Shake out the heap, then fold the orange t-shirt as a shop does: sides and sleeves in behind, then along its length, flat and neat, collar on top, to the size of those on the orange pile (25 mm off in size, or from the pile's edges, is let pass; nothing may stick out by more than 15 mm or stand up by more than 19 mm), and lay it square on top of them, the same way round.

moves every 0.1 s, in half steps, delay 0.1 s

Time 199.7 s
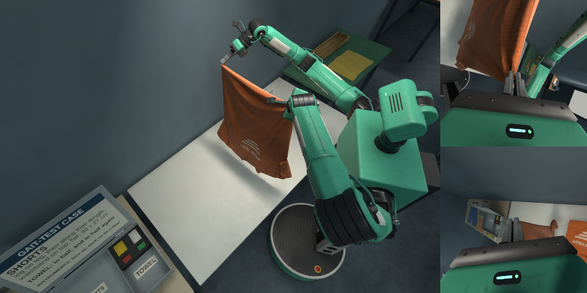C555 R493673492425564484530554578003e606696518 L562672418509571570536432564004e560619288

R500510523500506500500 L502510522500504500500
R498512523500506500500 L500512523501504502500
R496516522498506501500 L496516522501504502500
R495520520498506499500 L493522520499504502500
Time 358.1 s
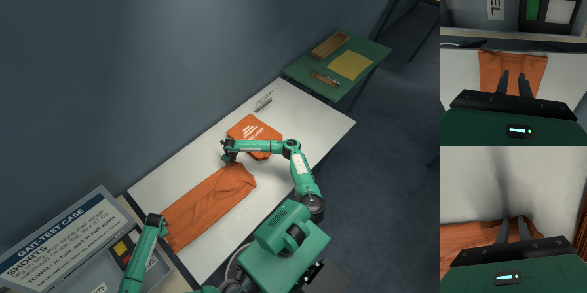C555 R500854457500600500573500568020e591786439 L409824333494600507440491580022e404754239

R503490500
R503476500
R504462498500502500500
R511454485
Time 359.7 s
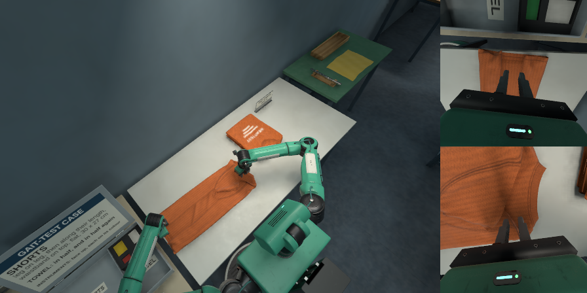C555 R522840425500600500574500568020e614780438 L409824333494600507440491580022e404754239

R513498483
R508500491
hold
hold
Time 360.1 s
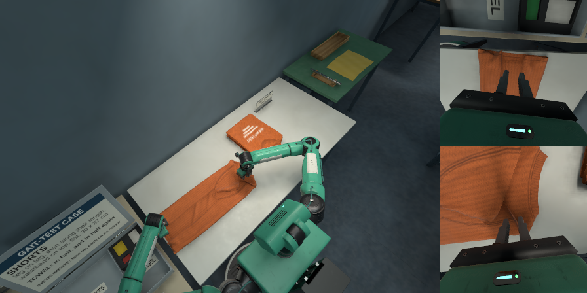C555 R524840423500600500574500568020e616780438 L409824333494600507440491580022e404754239

R501498493
R501498487
R502500480
R503500473
R504502469
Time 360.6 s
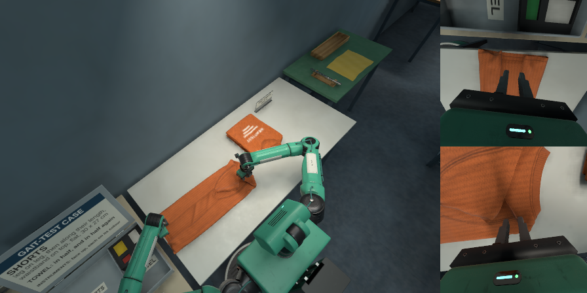C555 R524840419500600500574500568020e615781438 L409824333494600507440491580022e404754239

R506504467
R509506467501498501500
R512510470
R515518478
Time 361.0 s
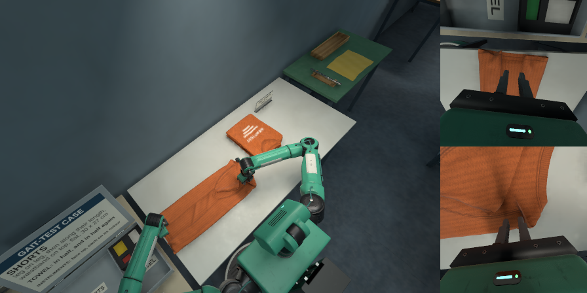C555 R525842413500600501573500568020e615782437 L409824333494600507440491580022e404754239

R516526482
R518534487
R519536491
R523530502
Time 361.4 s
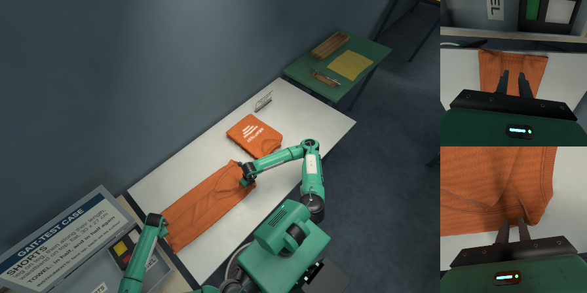C555 R529848409500600501573500568020e618785436 L409824333494600507440491580022e404754239

R526520513
R530512517
R530506517
R526504516
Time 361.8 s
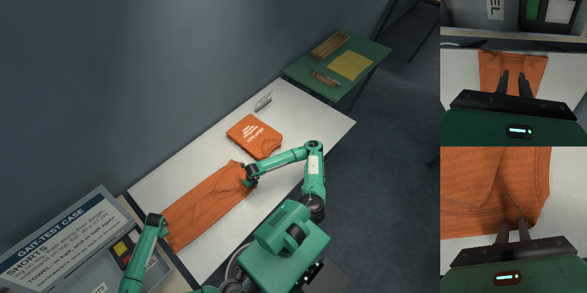C555 R534853412500600500573500568020e625784434 L409824333494600507440491580022e404754239

R519504512
R512504508
R507504504
hold
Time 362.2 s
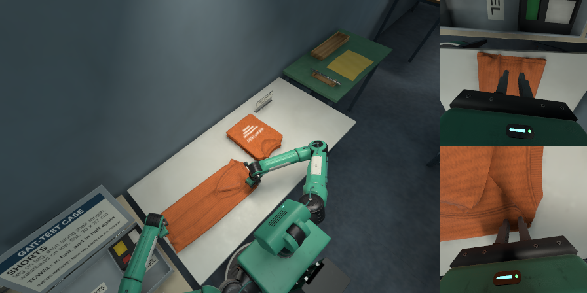C555 R538854415500600500573500568020e628784433 L409824333494600507440491580022e404754239

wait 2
R501500499
R501502499
R503504500
R503504500
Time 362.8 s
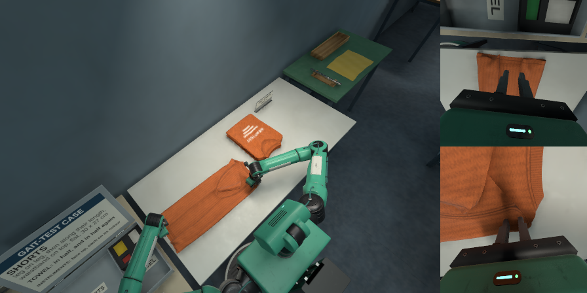C555 R538854415500600500573500568020e628784433 L409824333494600507440491580022e404754239

R501504499
R501504499
hold
hold
R503504500
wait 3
R503496500
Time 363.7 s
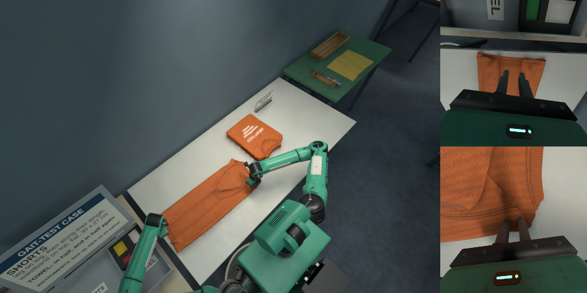C555 R538855415500600501573500568020e628784433 L409824333494600507440491580022e404754239

R503484500
R503464500499500499500
R500448497
R481436488
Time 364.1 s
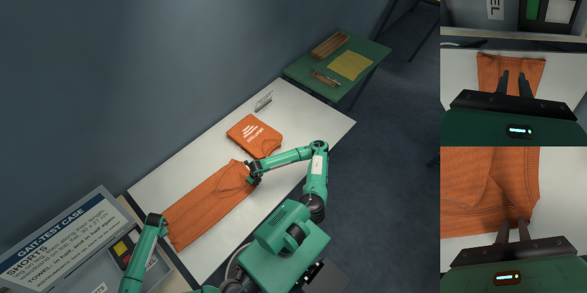C555 R538848415500600500573500568020e629781434 L409824333494600507440491580022e404754239

R464432477500502500516
R449440469
R440450461e423498521
R436460457e412500519
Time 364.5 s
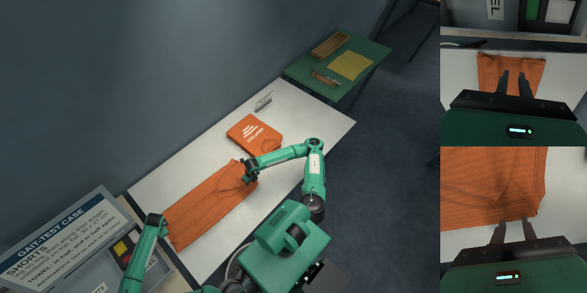C555 R528835408500600500574500568036e616780438 L409824333494600507440491580022e404754239

R432466456e409502516
R430474455e407500512
R432478456e405502505
R438484459
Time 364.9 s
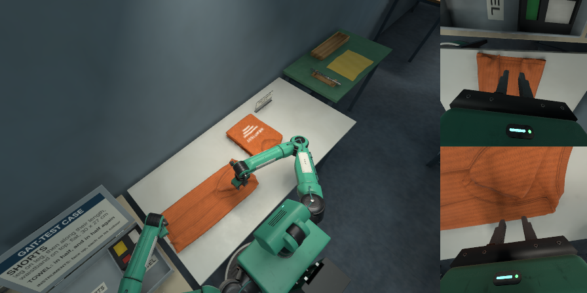C555 R512829399501600500574500568036e595780440 L409824333494600507440491580022e404754239

R446492464
R462496473
R477498484
R491498492
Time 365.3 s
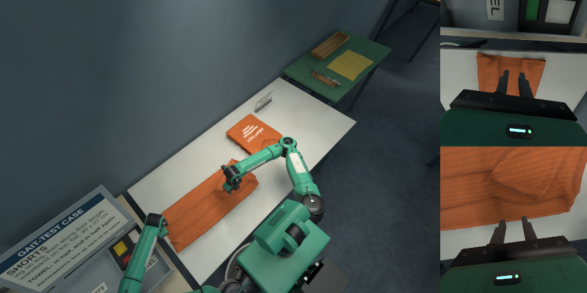C555 R503828393501600500574499568036e583782439 L409825333494600507440491580022e404754239

hold
R501498499
hold
B500501500
B499510500
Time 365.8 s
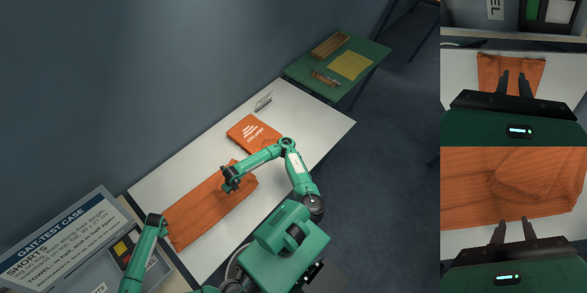C555 R502828392501600500574500568036e582782439 L409824333494600507440491580022e404754239

B498525501
B497537501
B496542502
B496537502
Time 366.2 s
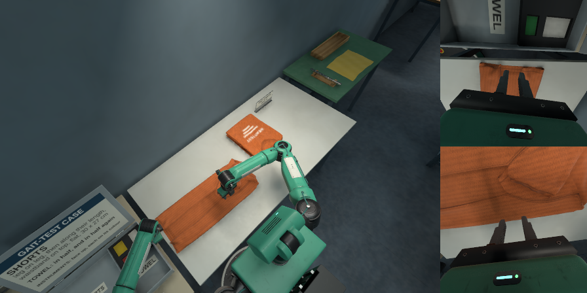C555 R492828381501600500573500568036e572782429 L399825322494600507440491579022e394754227

B498523501
hold
hold
R506500505499500501500
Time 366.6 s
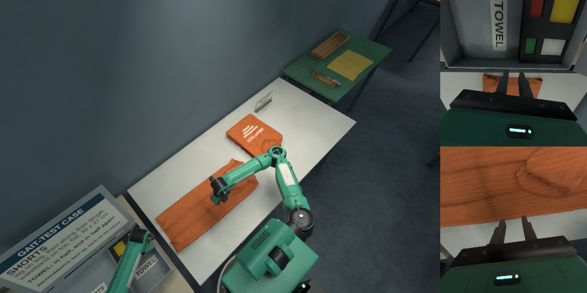C555 R488828378501600500573500568036e569782424 L395824318494600507440491579022e390754224

hold
hold
hold
hold
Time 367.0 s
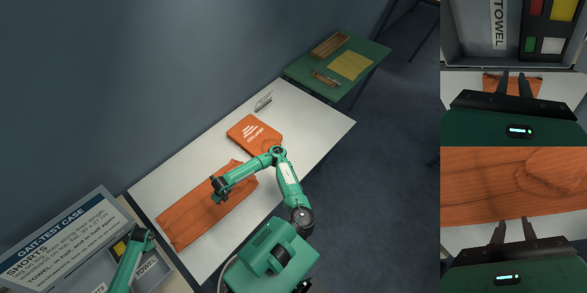C555 R488827377501600500573500568036e568782424 L395825317494600507440491579022e391754223

hold
R501498499500500500503 L503498503500502500516
R497498494 L502498504500504500500
R493498490 L500498511500508500500
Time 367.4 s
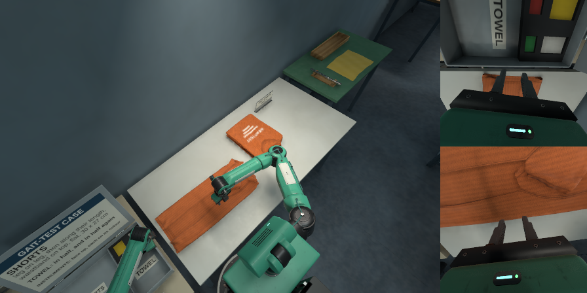C555 R488827377501600500573500568039e567782424 L395824318494600507441491580038e390754223

R488500486 L501498517499512501500
R485500483 L501498523499516501500
R481500479501502499500 L499498524499518501500
R477498475 L498498528499520501500
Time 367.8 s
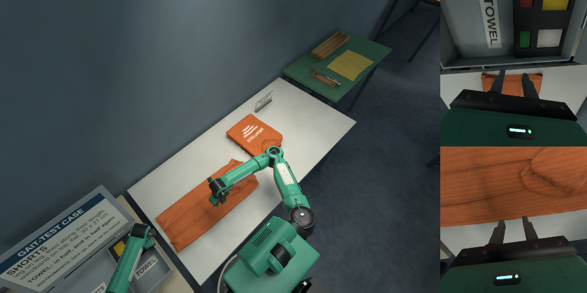C555 R484828373501600500574499568039e561782423 L395825323494600507451491587038e390754228

R472498474 L498498531499524501500
R469500471 L501500534497526500500
R466502466503502500500 L500500535497528500500
R461502463 L500502538499532501500
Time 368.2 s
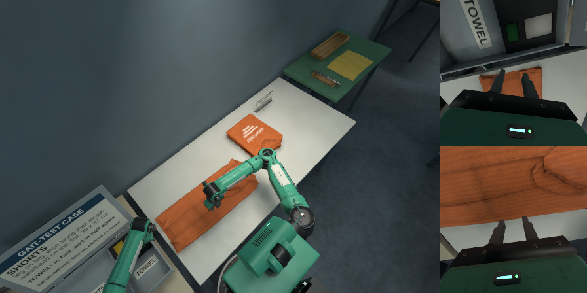C555 R476828367502600501574498567039e551783420 L394825330495600506469493595038e389754236

R459500462 L498502537499532501500
R458502460 L498502537496532502500
R455502458501502499500 L501502537496534502500e502494548
R452504455 L503502535499536501500
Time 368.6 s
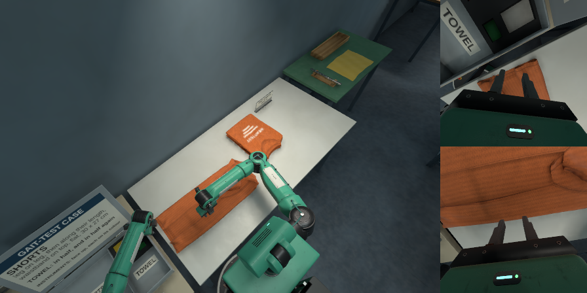C555 R466829358503600502575497566039e537784415 L393826339496600504495495600038e389753246

R452504455503502500500 L500502533499536501500
R452504452 L501506531499536501500
R449504452 L502506530499536501500
R449506452500500500500 L505506527497536500500
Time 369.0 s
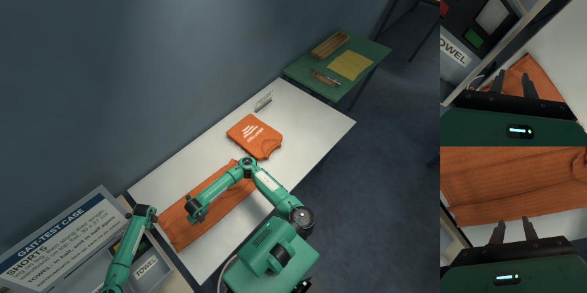C555 R455830348504600503575495565039e523785406 L393828346497600504522496597038e389754253

R450508453 L506508525497536500500
R450512453501500501500 L505514521500532500500
R450516454 L505518521501532499500
R453518453 L505522518500532497500
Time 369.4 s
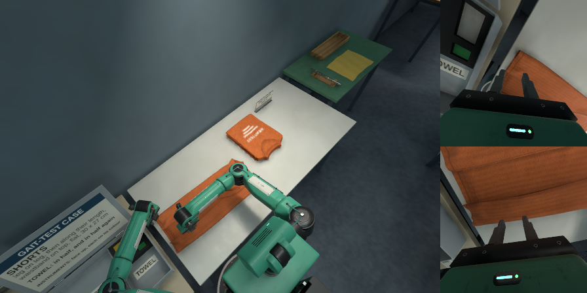C555 R443833337504600504575494565039e511785396 L393831351499600504547497588038e390757258

R455518458 L505526515500528497500
R456518459 L506526514500526497500
R459520462 L506524511500526497500
R464518466 L505522510500522500500
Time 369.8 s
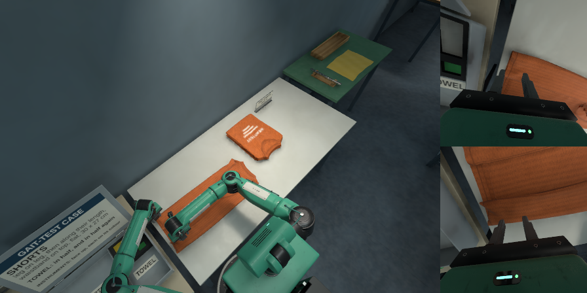C555 R432838328504600504575495565039e502787385 L394837354502600504565496576038e391761262

R468514470 L506520508500518500500
R475512474 L506516505501516499500
R481510479 L504512504501514499500
R487506485 L503508503500510500500
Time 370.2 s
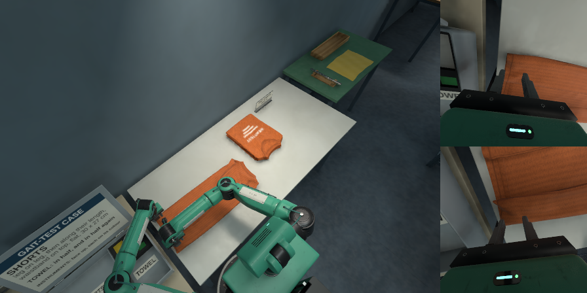C555 R426841322504600503575495565039e497788378 L394841356504600504574495567038e391763264

R493502493 L501504501
R498500496 L503500500500502500500
hold
hold
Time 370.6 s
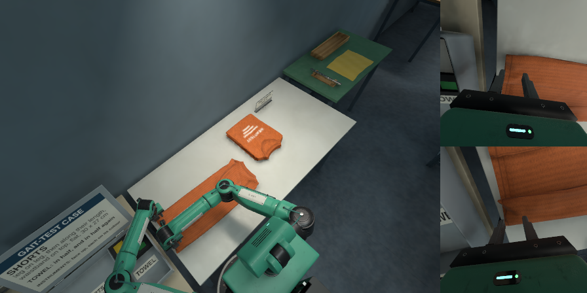C555 R424842321504600503575495565039e496788376 L394842356504600504576495565038e391764264

hold
R500504500 L500506497
R497512497 L498514493
R496520493 L497524492
R494528492 L497532492
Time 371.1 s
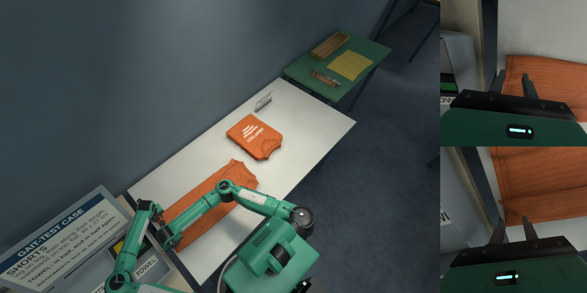C555 R423844321504600503575495565039e496789375 L394845355504600504576495565038e391765264

R498534493 L498536493e502516507
R503534497 L500536497e503514514
R504528501 L503528500
R501518501 L504518498
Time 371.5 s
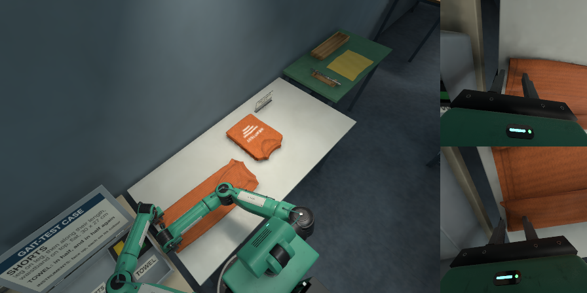C555 R423851320504600503575495565039e496792373 L393853354504600504576495565038e391768265

R503510500 L503508500
hold
R503498500
hold
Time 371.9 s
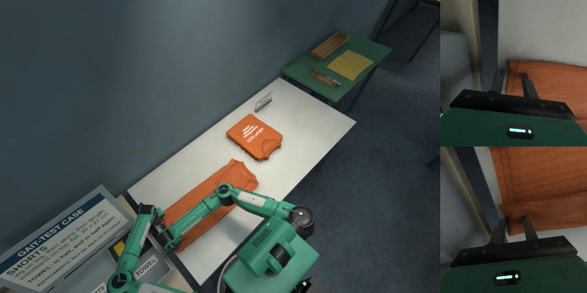C555 R423854320504600503575495565039e496793372 L393855354504600504576495565038e391769265

L503498500
R503500500 L503500500
R503500500500500500488 L503502500499500501489
R503500500
hold
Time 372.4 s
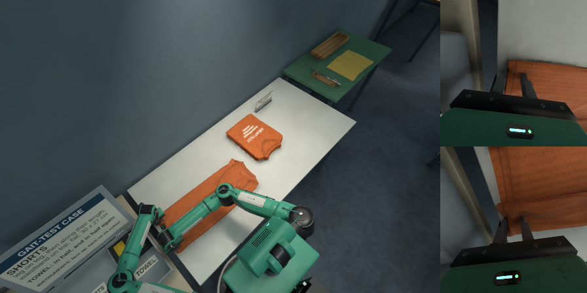C555 R423854320504600504576495565027e496793372 L393856354504600503576495565027e391769265

R503500500
R503502500500500500490 L503500500500498500490
L503502500
R501500499500500500497 L503504500500500500497
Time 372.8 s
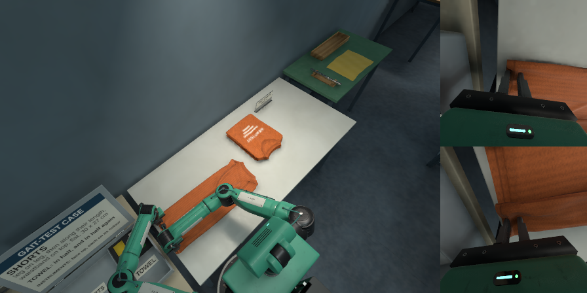C555 R423854320504600504575495565017e496793372 L393856354504600503575495566017e392769265

R501502499
R503502500500500500493 L501502499500500500493
hold
L501502499
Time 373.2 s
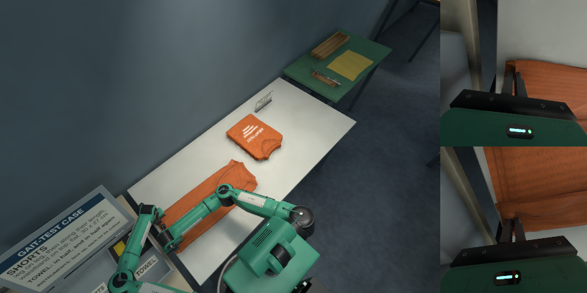C555 R423854320504600504575494565007e496793372 L393856354504600504575495566006e392770265

hold
R503502500 L501504499500500500495
hold
L501502499499500501500
hold
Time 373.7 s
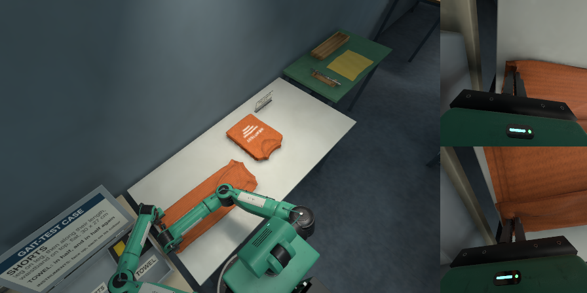C555 R423854320504600504575494565007e496793372 L393856354504600504575494566003e392770265

hold
hold
hold
hold
hold
hold
L501502499
hold
R503504500
hold
R503502500
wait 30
L501504499
hold
L501502499
hold
hold
hold
hold
hold
hold
hold
hold
hold
hold
hold
hold
hold
R504498501 L503498500
R507492504 L506494503
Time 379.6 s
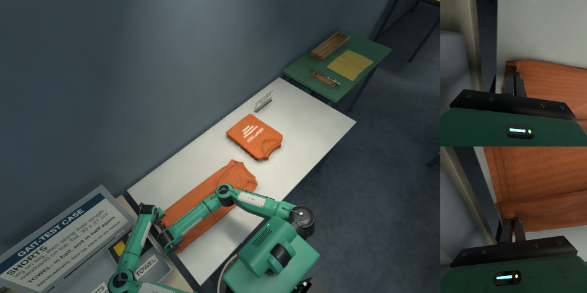C555 R423854320504600504575494565007e496793372 L393856354504600503575495566003e392770265

R510484510499502501495 L510486507
R515478511 L515476511500502500500
R517472514 L519470512
R519470515 L520468513
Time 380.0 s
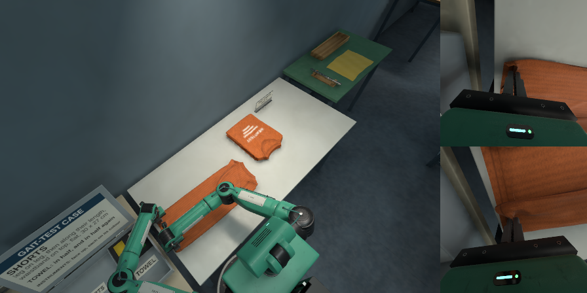C555 R425851322504600503576495565003e498791376 L395853356504600503576495565003e392768267

R522470518 L522468518
R525470520 L525468520
R526472519 L528470520
R526474519 L526472519
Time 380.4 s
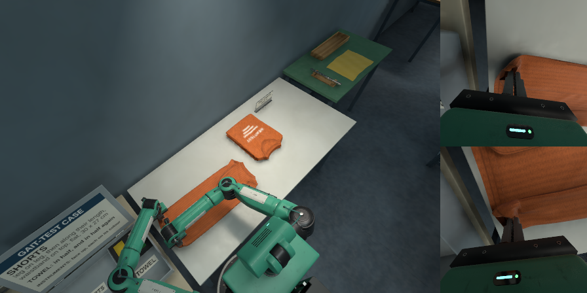C555 R429844326503600503576495565003e501789383 L400846360504600503576495565003e393765270

R523478516 L523476516
R519482515 L522482515
R515488511 L516488509
R512492508 L510490507
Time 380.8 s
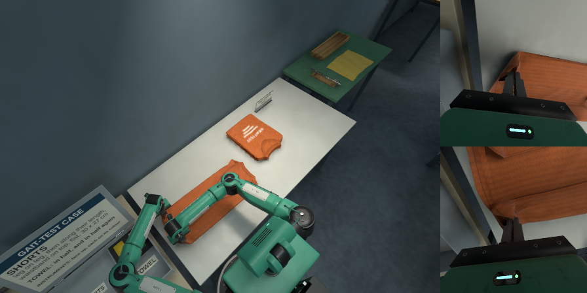C555 R434840329503600503576495565003e504787387 L404842364504600503576495565003e393763273

hold
hold
hold
hold
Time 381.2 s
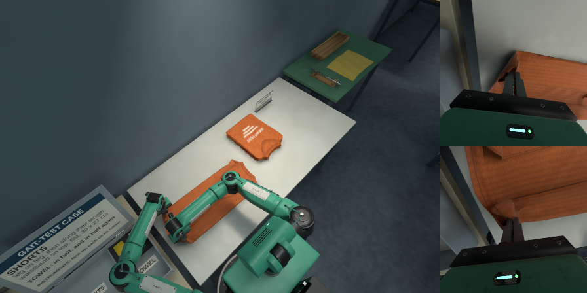C555 R434840330504600503576495565003e504787387 L405841364504600503576495565003e394763273

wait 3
R506494503 L506494503
R510490507 L510490507
R515484511499500501500 L517482511
R520478516 L522476515
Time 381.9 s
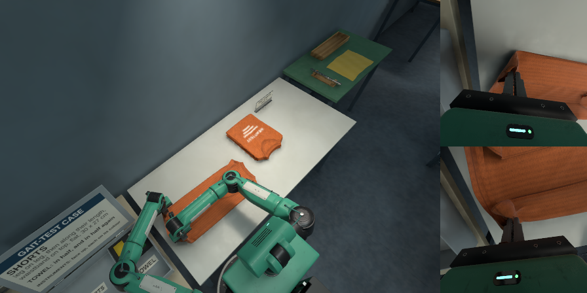C555 R436838331503600503576496565003e506786389 L406840365504600503576495565003e394762275

R526470519 L526470522499500501500
R530466523499498501500 L529464525
R533460529 L535458527499500501500
R536456531499500501500 L541456530500500503500
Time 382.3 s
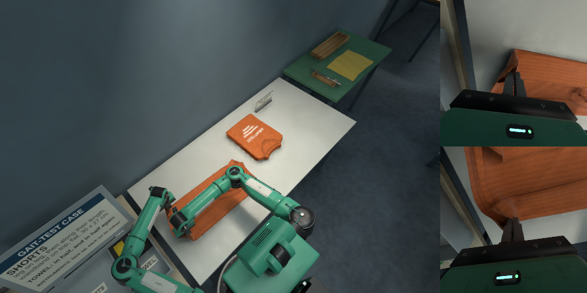C555 R442831336502600502576497565003e511783396 L412832371503600502576496565003e396759280

R541452533499500501500 L544452533499500504500
R544448535499500501500 L544448535
R545446537499500501500 L547446538499498501500
R547446538497500500500e544452544 L548444537499500501500e528470549
